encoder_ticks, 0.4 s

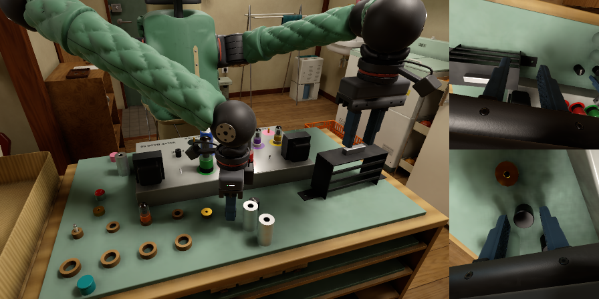R joints 118 15 -128 86 -60 65 -17, 854 4 37, 0 -1 -100, -95 30 -1, 40. L joints 113 37 -105 79 108 -92 40, 908 246 209, 0 0 -100, 0 -100 0, 36. Torso joints 488. Base. Camera 1303 -129 470, -83 22 -51, 25 97 0
3386,2224,597,3031,1370,2791,1856,40,3339,2468,852,2947,3275,996,2503,36,488,0,0,2048

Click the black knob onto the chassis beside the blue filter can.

3382,2225,597,3031,1368,2786,1856,40,3339,2468,853,2948,3275,996,2503,36,488,0,0,2048
